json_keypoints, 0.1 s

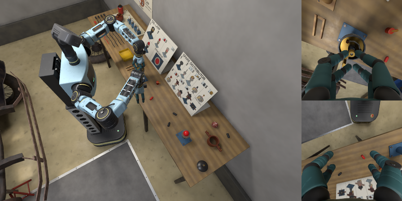R 423 -201 221, 0 0 -100, 0 100 0, 84, tips 19 -50 131, 19 50 131, -19 50 131, -19 -50 131. L 460 100 155, -9 -8 -99, 70 -72 -1, 12, tips 19 14 131, 19 -14 132, -19 -8 129, -19 10 130. Base. Camera 382 -799 1219, 10 48 -87, 98 -19 0
{"right": {"points": [423.0, -200.7, 340.6, 422.8, -252.9, 220.6, 422.8, -148.6, 220.6], "thumb": [18.6, -50.2, 131.0], "index": [18.6, 50.2, 131.2], "middle": [-18.6, 50.2, 131.2], "ring": [-18.6, -50.2, 131.2]}, "left": {"points": [470.9, 109.2, 274.2, 471.4, 88.6, 154.9, 449.3, 111.3, 155.1], "thumb": [18.9, 13.7, 131.4], "index": [18.6, -14.2, 131.7], "middle": [-18.6, -7.6, 129.3], "ring": [-18.6, 10.3, 129.6]}, "base": [0.0, 0.0, 0.000]}

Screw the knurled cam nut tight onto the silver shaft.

{"right": {"points": [422.9, -200.5, 340.6, 422.8, -252.8, 220.6, 422.8, -148.4, 220.6], "thumb": [18.6, -50.3, 130.6], "index": [18.6, 50.5, 131.0], "middle": [-18.6, 50.5, 131.0], "ring": [-18.6, -50.5, 131.0]}, "left": {"points": [471.9, 108.7, 273.7, 481.8, 87.2, 154.4, 446.8, 106.4, 154.6], "thumb": [18.9, 18.7, 131.4], "index": [18.6, -19.2, 131.7], "middle": [-18.6, -13.6, 129.3], "ring": [-18.6, 16.3, 129.6]}}
